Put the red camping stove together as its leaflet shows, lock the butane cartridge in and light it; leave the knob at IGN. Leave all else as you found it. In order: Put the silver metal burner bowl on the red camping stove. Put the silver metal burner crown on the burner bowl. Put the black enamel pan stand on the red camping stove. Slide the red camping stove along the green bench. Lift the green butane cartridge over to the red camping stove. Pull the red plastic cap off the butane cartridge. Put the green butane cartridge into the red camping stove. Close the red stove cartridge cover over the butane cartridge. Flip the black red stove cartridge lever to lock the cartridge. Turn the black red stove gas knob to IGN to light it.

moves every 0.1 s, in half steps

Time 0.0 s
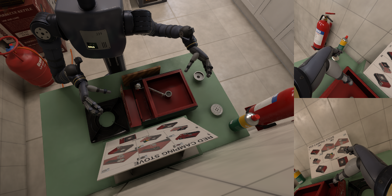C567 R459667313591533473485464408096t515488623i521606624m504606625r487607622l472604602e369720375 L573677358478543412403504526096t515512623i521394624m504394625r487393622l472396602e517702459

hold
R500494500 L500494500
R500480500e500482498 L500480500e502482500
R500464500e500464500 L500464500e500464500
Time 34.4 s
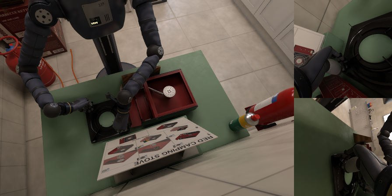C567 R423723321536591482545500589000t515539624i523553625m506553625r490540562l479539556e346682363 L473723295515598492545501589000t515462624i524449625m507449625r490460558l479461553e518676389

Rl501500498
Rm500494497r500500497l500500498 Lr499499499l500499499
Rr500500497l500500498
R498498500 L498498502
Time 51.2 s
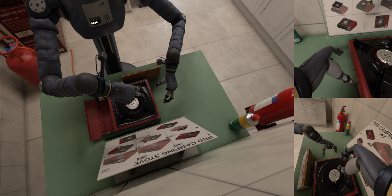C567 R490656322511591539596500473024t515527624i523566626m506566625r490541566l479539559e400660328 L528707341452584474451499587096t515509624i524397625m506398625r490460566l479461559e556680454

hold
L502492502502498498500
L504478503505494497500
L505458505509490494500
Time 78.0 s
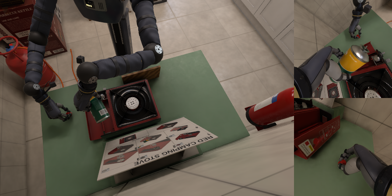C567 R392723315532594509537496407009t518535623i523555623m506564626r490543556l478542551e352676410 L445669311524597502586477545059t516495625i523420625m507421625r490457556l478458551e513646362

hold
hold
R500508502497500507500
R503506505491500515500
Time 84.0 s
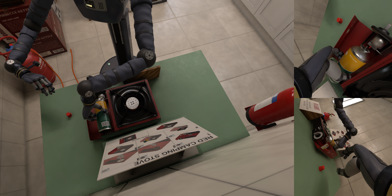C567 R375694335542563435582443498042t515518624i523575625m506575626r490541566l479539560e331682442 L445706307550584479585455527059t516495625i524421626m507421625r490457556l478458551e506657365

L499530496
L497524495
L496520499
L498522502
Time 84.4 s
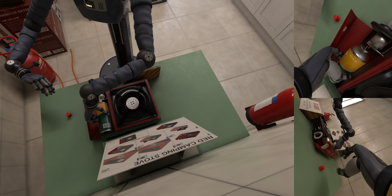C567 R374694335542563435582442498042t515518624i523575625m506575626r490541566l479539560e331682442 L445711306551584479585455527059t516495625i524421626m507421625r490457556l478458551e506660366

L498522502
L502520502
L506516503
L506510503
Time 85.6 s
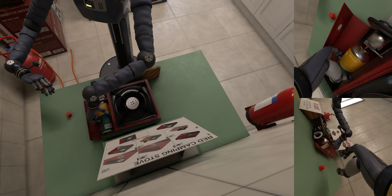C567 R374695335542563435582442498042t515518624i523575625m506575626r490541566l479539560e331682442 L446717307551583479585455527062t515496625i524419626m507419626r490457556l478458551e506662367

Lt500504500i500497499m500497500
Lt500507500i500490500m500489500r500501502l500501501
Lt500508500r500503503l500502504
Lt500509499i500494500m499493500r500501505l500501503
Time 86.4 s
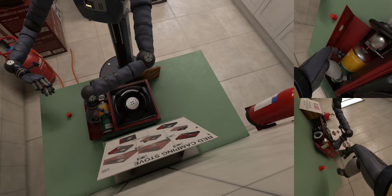C567 R374695335542563435582442498042t515518624i523575625m506575626r490541566l479539560e331682442 L445715306551583479585454527075t515499625i524408626m506409626r490459562l479461559e506662366

L492462498500500502500t500504499r500501504
L486450497501500504500t500495500i499503500m500503499
L486444497500500508500t500484500i499508500m500507499r500500499l500500498
L490442500500498512500t501478500i499511500m499507499r500500497l501500497
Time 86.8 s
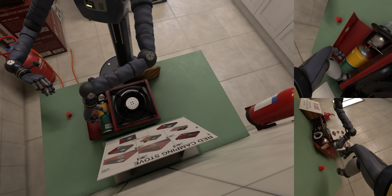C567 R375694335542563435582443498042t515518624i523575625m506575626r490541566l479539560e331682442 L445706306548585480586457527057t515489625i523414626m507419625r490460564l479461558e507658365

R496500501 L495438503499498516500t500505500i500497500m499491500r500500501l500500501
L507432507500498520500t500513499r500500502l500500502
R502500500 L512428510497498524500t499507499i501500499m500499500
L506424513495498524500t500498499r500500501
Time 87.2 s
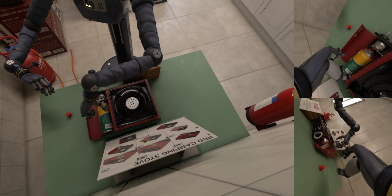C567 R374695335542563435582442498042t515518624i523575625m506575626r490541566l479539560e331682442 L445693307537591479591470528069t515495625i524411626m506410625r490460565l479461560e514655365

L484436511496498522500i500504500
L458460506494498519500
L440494503493500515500
L439528501492502511500
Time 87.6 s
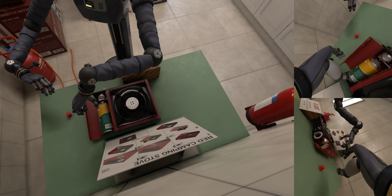C567 R374695335542563435582442498042t515518624i523575625m506575626r490541566l479539560e331682442 L435685309522594474594486530060t515491624i524415626m506415625r490460566l479461560e514655365

L451552499493502507500
L468564498493502505500
L482562499495502505500
L494552501
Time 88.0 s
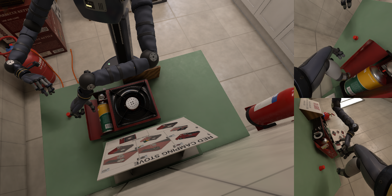C567 R374695335542563435582442498042t515518624i523575625m506575626r490541566l479539560e331682442 L429698308519594470595490529060t515491624i524415626m506415625r490460566l479461560e510662367

L502536502
L504524501e506504503
L502512500
hold
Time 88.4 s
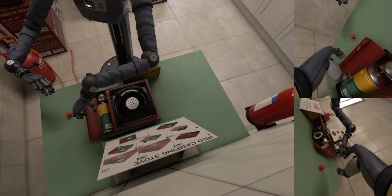C567 R374695335542563435582442498042t515518624i523575625m506575626r490541566l479539560e331682442 L429702308518594470595491529060t515491624i524415626m506415625r490460566l479461560e511664368

hold
hold
L508500502
L518498503501498496500
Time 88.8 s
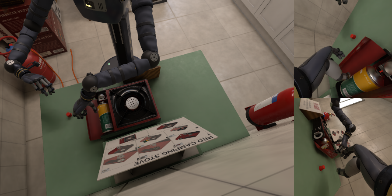C567 R374695335542563435582442498042t515518624i523575625m506575626r490541566l479539560e331682442 L430702309519594470595490529060t515491624i524415626m506415625r490460566l479461560e511664369

L527490507502498492500
L531482510502500488500
L537478511505500487500
L540478512505500485500i500502500
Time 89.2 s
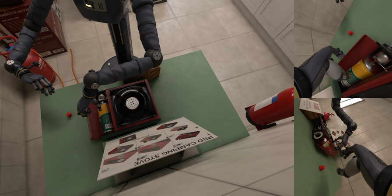C567 R374695335542563435582442498042t515518624i523575625m506575626r490541566l479539560e331682442 L437698311527592472594482530061t515491624i524414626m506415625r490460566l479461560e515661368

L542482512505500483500
L544486513505500483500i500503499
L542490512507500483500
L542496512507500483500i500502500
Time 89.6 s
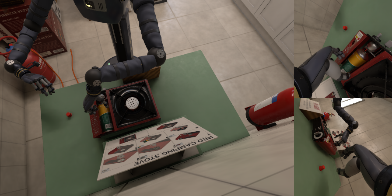C567 R374695335542563435582442498042t515518624i523575625m506575626r490541566l479539560e331682442 L447696314538589476591469528060t515491624i524416625m506415625r490460566l479461560e519658368

L540502512505500485500
L537504511503500486500
L531506510505500487500
L525508509504500489500
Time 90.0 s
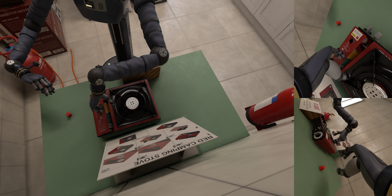C567 R374695335542563435582442498042t515518624i523575625m506575626r490541566l479539560e331682442 L455696316547586479587459527059t515491624i524417625m506415625r490460566l479461560e522657368

L519510506503500493500
L517510505502500492500i500499500
L515510505501500494500
L509508504501500496500
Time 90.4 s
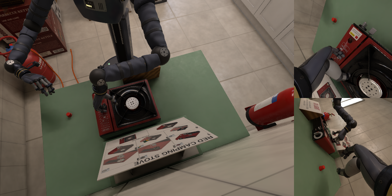C567 R374695335542563435582442498042t515518624i523575625m506575626r490541566l479539560e331682442 L459699317551584480585455527060t515491624i524416625m506415625r490460566l479461560e523657369

L506506501501500496500
L504504501
hold
hold
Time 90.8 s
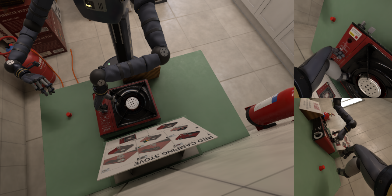C567 R374695335542563435582442498042t515518624i523575625m506575626r490541566l479539560e331682442 L459699318552583480584453526060t515491624i523417625m506415625r490460566l479461560e523657369

L502496502i501499500
L499488504500500502500
L492474511497500507500
L486466520493500513500
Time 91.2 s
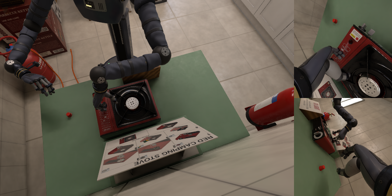C567 R374695335542563435582442498042t515518624i523575625m506575626r490541566l479539560e331682442 L458695319549584478586457527060t515491624i524416625m506415625r490460566l479461560e524656369

L477464534490502520500
L469464545487502526500
L463470554484502530500
L460478558484502532500
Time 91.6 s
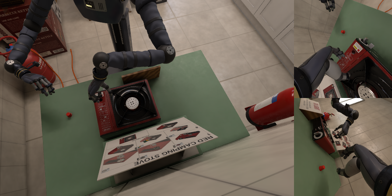C567 R374695335542563435582442498042t515518624i523575625m506575626r490541566l479539560e331682442 L450689329531589468593478529060t515491624i524416625m506415625r490460566l479461560e530658372

L460490560486504532500
L460500558485504534500
L463512556485504534500e529532538
L465522554485506534500
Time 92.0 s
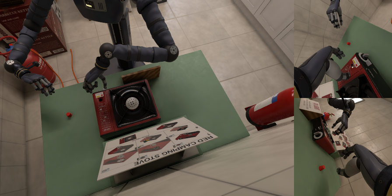C567 R374694335542563435582442498042t515518624i523575625m506575626r490541566l479539560e331682442 L441689341507590457596505527060t515491624i524416625m506415625r490460566l479461560e536665379

L473536548486506532500
L478546541486506530500
L487550528489506524500
L493552517492504519500
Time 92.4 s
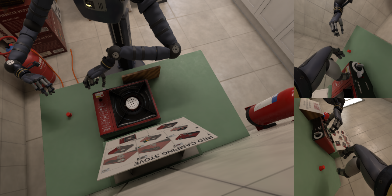C567 R374695335542563435582442498042t515518624i523575625m506575626r490541566l479539560e331682442 L436699348487585449594527522060t515491624i524416625m506415625r490460566l479461560e542674391

L496548509496502511500
L499542506
L499534504
L499528504
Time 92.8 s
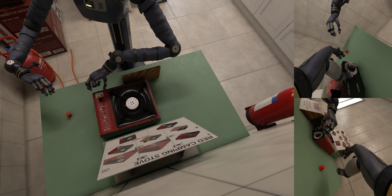C567 R374694335542563435582442498042t515518624i523575625m506575626r490541566l479539560e331682442 L435707350484584448593530521060t514490624i524416625m506415625r490460566l479461560e543678397

L500526502500500500500
L500526500
L500524498
L500522498t503501501
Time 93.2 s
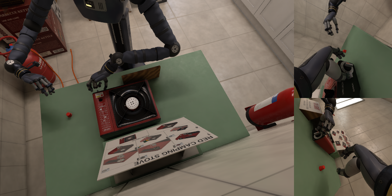C567 R374695335542563435582442498042t515518624i523575625m506575626r490541566l479539560e331682442 L435711350484584448593530521060t513490624i524416625m506415625r490460566l479461560e543680399

L500520498
L500518498
L500512498t502501500
L502508498t502501500
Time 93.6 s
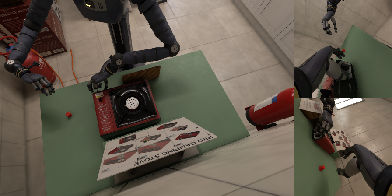C567 R374694335542563435582442498042t515518624i523575625m506575626r490541566l479539560e331682442 L435714350484584448593530521060t515490625i524416625m506415625r490460566l479461560e542681400

hold
hold
Lt503502500
Lt503503500
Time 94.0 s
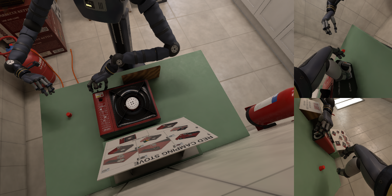C567 R374694335542563435582442498042t515518624i523575625m506575626r490541566l479539560e331682442 L435714350484584448593530521059t514490624i524416625m506415625r490460566l479461560e542681400

R502500500t500504500i500497500m500495500
R509504504496500501500t500505500i500496500m500494500 L500500498
R520508512493498505500t500505500i500496500m500494500 L500494502
R538514526486496510500t500504500i500496501 L499478506t502503500
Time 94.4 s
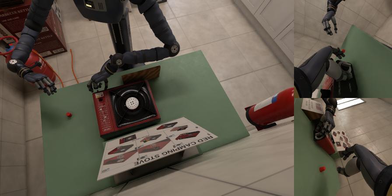C567 R377696337542561433583444501032t515523625i523571625m506569626r490541566l479539560e331683444 L435713350484584448593530521062t517492625i524416625m506415625r490460566l479461560e542681400

R556518539479496514500t500504499i500499500m500497499l500500499e503516539 L496462509502500498500t499500500
R569524552474496517500t501512497i500495499m500494498r500500498l500501498 L495444513505498495500t498499500
R579528558472494521500t500501500i500499500m500501500r500499500l501500500 L495430517506498491500t498498500
R582528559472494521500t500497501 L497416516509496485500
